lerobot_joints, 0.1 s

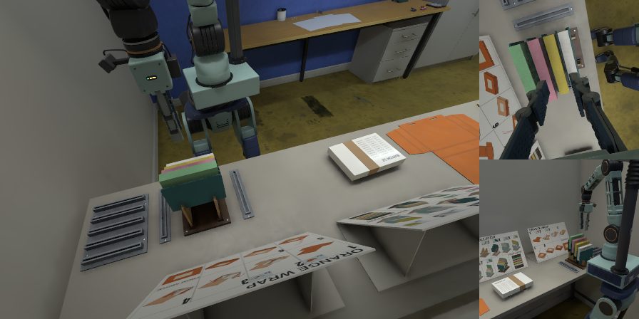R joints 4 9 -26 112 4 61 64, 388 -184 317, 0 0 -100, -100 8 0, 36. Torso joints 415. Base. Camera 842 -151 638, -66 17 -73, 34 94 -8
{"j1.pos": 3.5, "j2.pos": 8.7, "j3.pos": -25.9, "j4.pos": 111.9, "j5.pos": 4.3, "j6.pos": 60.5, "j7.pos": 63.5, "grip.pos": 26, "t1.pos": 414.9, "forward.pos": 0.0, "left.pos": 0.0, "turn_left.pos": 0.0}

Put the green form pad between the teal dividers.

{"done": true}
